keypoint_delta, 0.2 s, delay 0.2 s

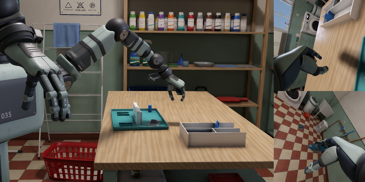R -159 136 540, 0 100 0, 84 0 -54, 81, tips 13 -10 103, 18 89 104, 3 90 105, -11 90 102. L 190 305 1430, 11 96 27, -94 1 34, 18, tips 13 -17 104, 13 -59 105, 5 -37 62, -9 -34 55. Base. Camera 419, 0 19 98, 100 -1 0

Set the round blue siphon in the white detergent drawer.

R500500500500500500500500500 L463509599474508456469508488t500499500i500499501m499500500r500501499 B500500500
